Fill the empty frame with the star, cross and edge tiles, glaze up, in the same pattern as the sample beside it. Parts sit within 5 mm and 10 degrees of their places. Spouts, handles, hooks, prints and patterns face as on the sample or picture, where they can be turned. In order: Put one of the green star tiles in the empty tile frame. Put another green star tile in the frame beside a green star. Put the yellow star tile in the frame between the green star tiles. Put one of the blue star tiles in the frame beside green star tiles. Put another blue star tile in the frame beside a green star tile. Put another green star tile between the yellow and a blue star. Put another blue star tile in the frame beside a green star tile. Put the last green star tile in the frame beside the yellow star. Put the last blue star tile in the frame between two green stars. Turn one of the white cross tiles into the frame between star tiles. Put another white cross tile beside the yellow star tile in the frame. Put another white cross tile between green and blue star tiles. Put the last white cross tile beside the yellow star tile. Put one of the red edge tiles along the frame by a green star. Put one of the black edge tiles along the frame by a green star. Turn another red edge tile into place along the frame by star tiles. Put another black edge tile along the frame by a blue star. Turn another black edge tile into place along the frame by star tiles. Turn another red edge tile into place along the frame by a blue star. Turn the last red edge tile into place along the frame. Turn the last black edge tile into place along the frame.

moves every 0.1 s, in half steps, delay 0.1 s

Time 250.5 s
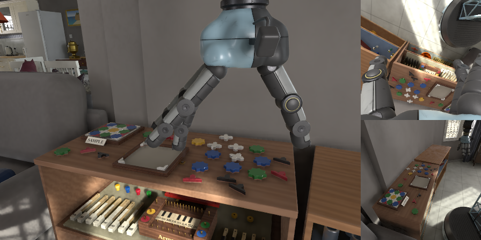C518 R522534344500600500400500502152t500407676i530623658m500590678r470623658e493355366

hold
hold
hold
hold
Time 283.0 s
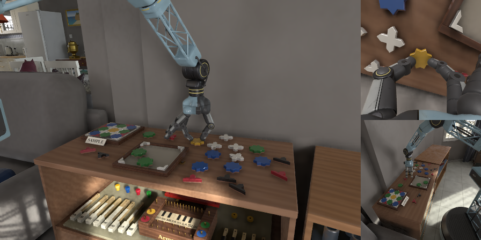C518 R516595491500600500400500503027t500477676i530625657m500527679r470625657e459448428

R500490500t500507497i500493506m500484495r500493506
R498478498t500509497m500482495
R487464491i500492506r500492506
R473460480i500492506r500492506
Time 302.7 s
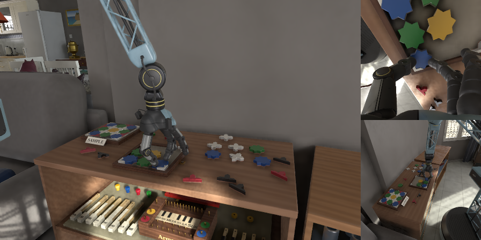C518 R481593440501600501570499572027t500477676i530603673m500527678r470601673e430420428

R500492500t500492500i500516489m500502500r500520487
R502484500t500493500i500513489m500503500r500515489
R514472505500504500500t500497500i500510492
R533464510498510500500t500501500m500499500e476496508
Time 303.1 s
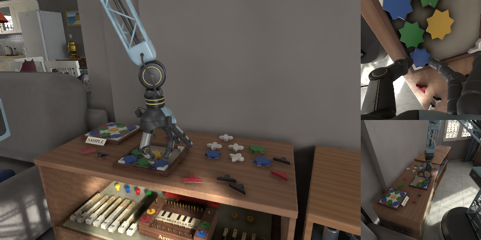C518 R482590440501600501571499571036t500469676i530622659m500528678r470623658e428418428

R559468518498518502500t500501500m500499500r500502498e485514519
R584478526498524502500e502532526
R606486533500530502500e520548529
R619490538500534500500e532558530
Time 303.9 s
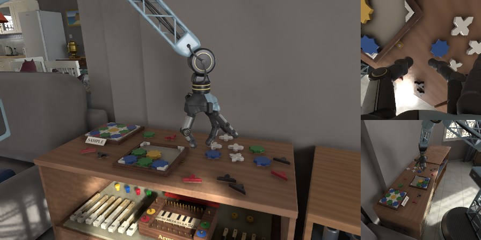C518 R524584453499600499594501534034t500470676i530624657m500528678r470623659e438439438

R623500538502536498500e563580506
R623500538502536498500e568584499
R619502536502536498500e570586491
R615504536502534498500e575588483
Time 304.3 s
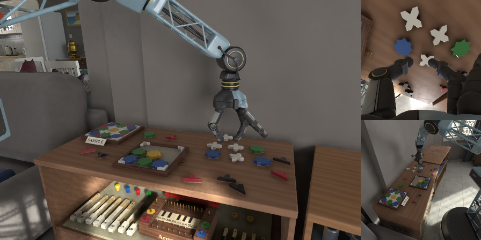C518 R549584461499600499600501509034t500470676i530624657m500528678r470623659e451457438

R606508533502530498500e575590475
R598510530504528498500e574590469
R578510523504522498500
R553508519504516498500
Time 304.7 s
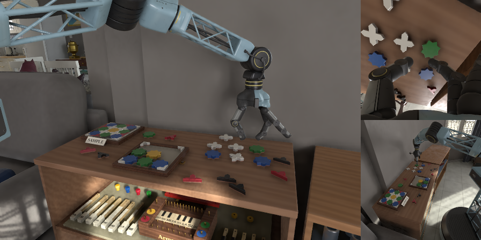C518 R569586467499600499599500489034t500470676i530624657m500528678r470623659e466476432

R529504510502510498500
R512502503
R502500500502500500500
hold
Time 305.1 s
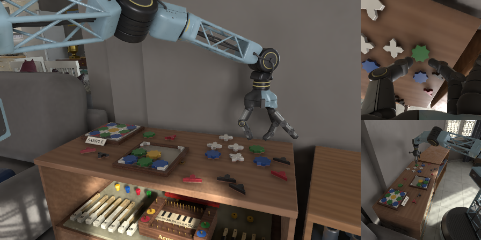C518 R573587468500600499599500485034t500470676i530624657m500528678r470623659e470480430

hold
R500506502500502500500
R502518502500504500500
R502530502500504500500
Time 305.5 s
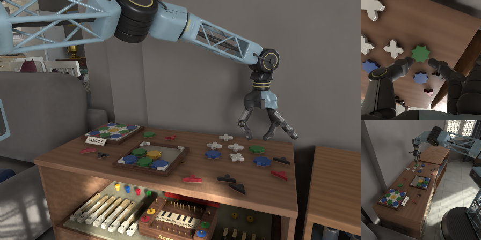C518 R573589468500600500599500483034t500470676i530624657m500528678r470623659e470482429

R502536500500504500500
R502530500
R502522500t500501500r500502498
R500514500t500504500m500496500
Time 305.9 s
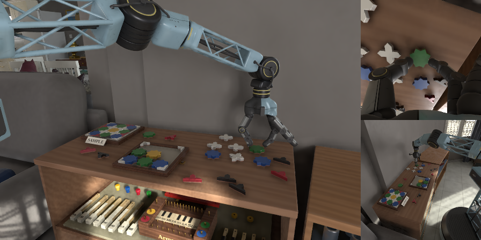C518 R573595468499600499598500482034t500470676i530624657m500528678r470623659e472486428

Rt500505500m500495500
R500502500t500505500m500495500
R500500500t500505500m500500499
Rt500505500m500501500
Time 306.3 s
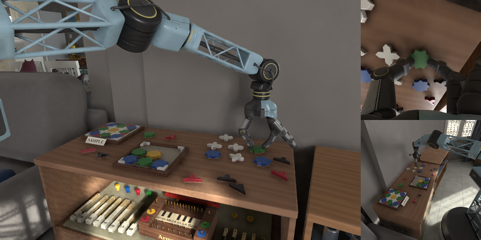C518 R573595468500600500598500482028t500475676i530624657m500526678r470622660e472487428

Rt500505500
Rt500505500
Rt500506500
Rt500502499m500496499
Rt500504498i500499501m500491497r500501499
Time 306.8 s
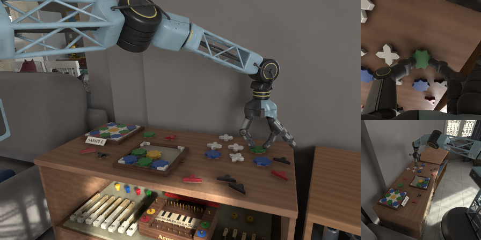C518 R573595468500600500598500482027t500478677i530624657m500528679r470622660e472487428

Rt500507497i500495505m500485496r500497502
Rt500509497i500491508m500483495r500493506
Ri500491507m500484495r500492506
R500500500i500492506r500494504
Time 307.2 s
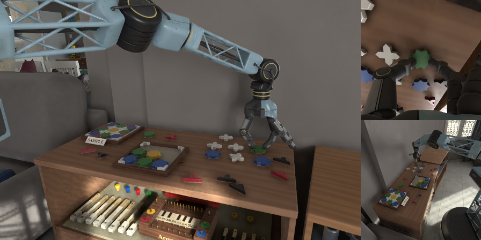C518 R573595468500600500598500482027t500478676i530618663m500528679r470615665e472487428

R500492500i500492506r500495503
R498482500t500509497i500492505m500485495r500493504
R490468499t500506498i500492505m500489497r500492505
R476458496t500505498i500496502m500490497r500493504
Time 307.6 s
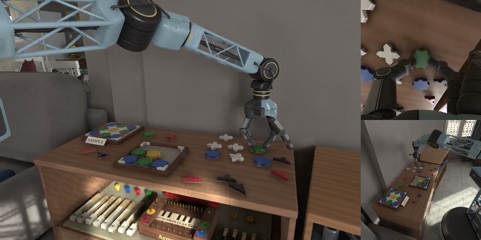C518 R573593468500600500598500482027t500477676i530608670m500527679r470608670e471484429

R449460491500496500500i500496502r500495503
R423468489500494500500t500506498i500495502m500489497r500497502e427416543
R403482484500494500500t500507497i500494503m500487496r500496502e415416546
R393492481498492500500t500508497i500494503m500486496
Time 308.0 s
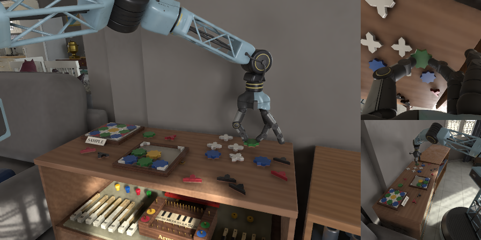C518 R561586466500600501599500484027t500477676i530602673m500527679r470602673e457467437

R384498480498492500500t500509497i500494503m500485495r500498501
R383498482498492500500m500484495r500498501
R383498482498492500500r500498501e419434519
R382498480498492502500i500498501e421440515
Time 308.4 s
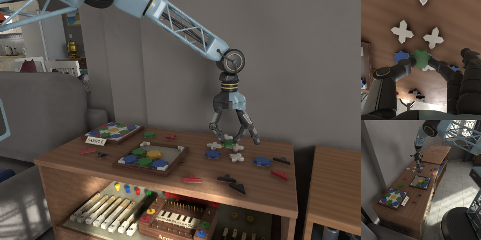C518 R537586463501600501599499490027t500477676i530596676m500527679r470599675e440451442

R382500480498492502500
R383498482498492502500
R382500480498490500500
R382502480498492500500e432450499
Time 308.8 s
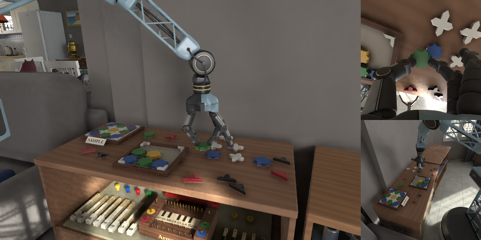C518 R513586459500600501600500495027t500477676i530595676m500527679r470597676e426438442

R391506481498492502500e440460498
R403508484498494502500e450468497
R425510489498494502500e464478498
R447508493e476486500
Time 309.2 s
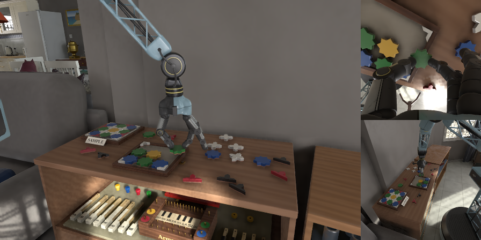C518 R491587455500600500600500501027t500477676i530595676m500527679r470597676e415430442

R474506494e488494501
Re496498500
R498500500
hold
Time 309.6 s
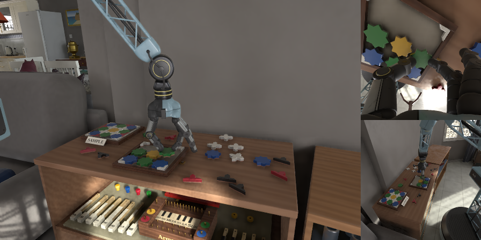C518 R486588454500600500600500502027t500477676i530595676m500527679r470597676e413430442

hold
hold
R502500498
R502504498502502498500
R502508498502502496500
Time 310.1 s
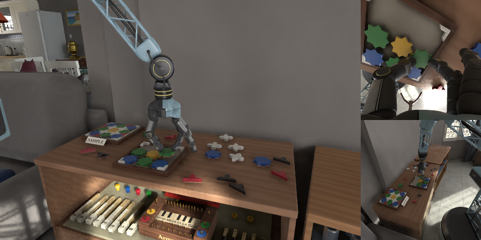C518 R486589454500600500600500502027t500477676i530595676m500527679r470597676e414430442

R500508498
R500508498
R500510500
R500510500
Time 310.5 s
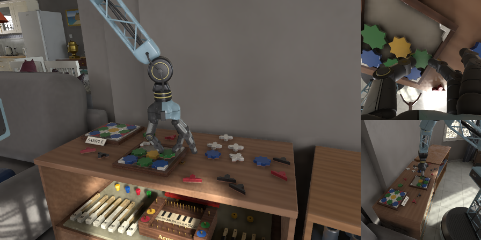C518 R486591454501600500600499501027t500477676i530595676m500527679r470597676e414431442

R500508500
R500508500
R500508500
R500508500
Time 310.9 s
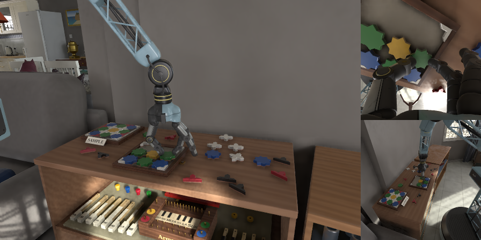C518 R486593454501600500600499501027t500477676i530595676m500527679r470597676e415432443

hold
hold
R500500500i500501499m500485495
R498498500t500504498i500510495m500490497r500509495
Rt500497499i500523486m500497498r500517490
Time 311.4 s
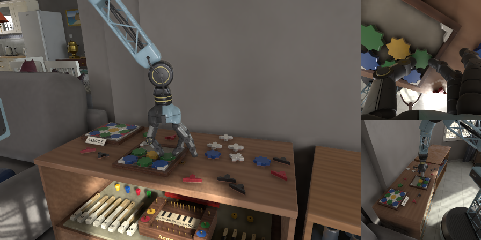C518 R486593454501600500600499501027t500477676i530597675m500527679r470598675e415432443

R500496500t500493500i500522486m500501500r500524484
R500492500t500493500i500516489m500502500r500519486
R502484500t500494500i500511492r500512490
R516474497t500497500r500506495
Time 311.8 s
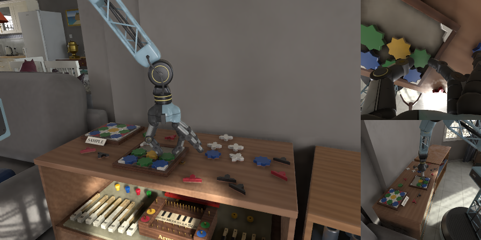C518 R486592454502600500600498501034t500470676i530620661m500528678r470622659e415431442

R536464496500496502500t500499500i500505496m500500499
R566468492498492502500t500501500m500499500e528502492
R592476490498488502500e548516493
R613486486500486502500e570528491
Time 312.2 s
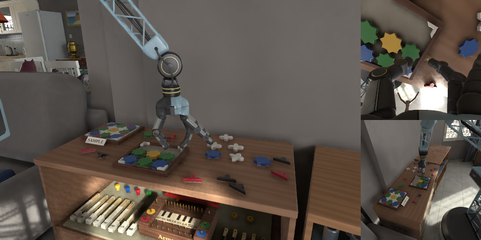C518 R498585453500600500600500506034t500470676i530624658m500527678r470625657e420431440

R627490486500486500500
R631494485500484500500
R629498485500484500500
R631500483502484500500m500501500
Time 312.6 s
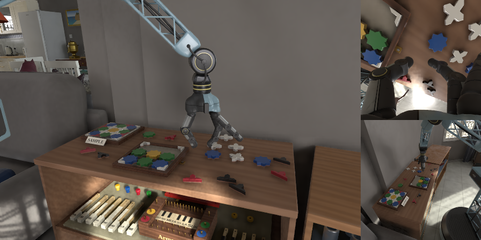C518 R525584449499600499598501518033t500470676i530624658m500527678r470625657e438439437

R631500485502484498500e587552476
R631502485502484498500e584558474
R627504486502484498500e584562470
R619508486502486498500
